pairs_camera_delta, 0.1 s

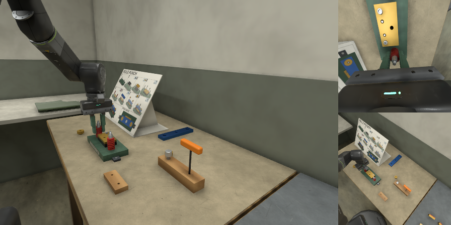R -284 68 783, -2 96 27, -81 15 -57, 23. Base. Camera 342, 2 -96 -28

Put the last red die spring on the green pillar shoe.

position x=+0 y=+1 z=+0 rotation rx=-0.1 ry=+0.0 rz=+0.0 grip=+40 | base forward=+0 left=+0 turn_left=+0.0
